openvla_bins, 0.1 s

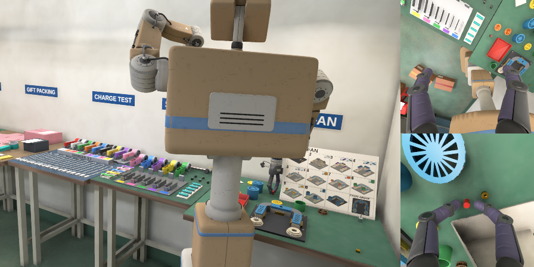R 387 303 1445, -6 98 18, 69 -9 72, 24, tips 0 -20 146, 0 20 146. L -59 -135 1248, -7 98 18, 99 5 12, 126, tips 0 75 146, 0 -74 147. Base. Camera 558, 7 -98 -18

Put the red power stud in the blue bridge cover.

128 128 128 128 128 128 36 128 132 128 128 124 128 128 128 128 128 128 128 255 128 128 128 128 128 128 128 128 128
